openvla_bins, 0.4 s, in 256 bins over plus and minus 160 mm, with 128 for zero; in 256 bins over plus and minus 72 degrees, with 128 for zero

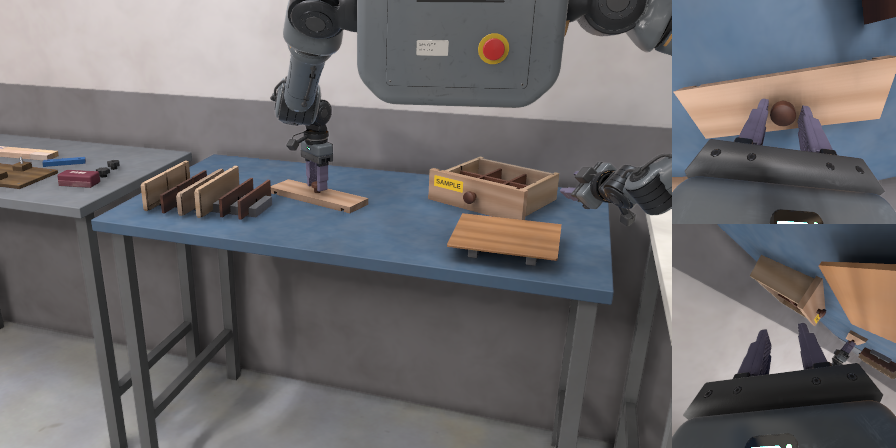R 548 -90 1577, -17 -7 98, -65 75 -5, 40. L -53 -114 1944, 1 93 37, -56 -30 77, 43. Base. Camera 654, -1 -93 -37

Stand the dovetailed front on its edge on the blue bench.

128 128 128 128 128 128 108 128 128 128 128 57 100 117 128 128 128
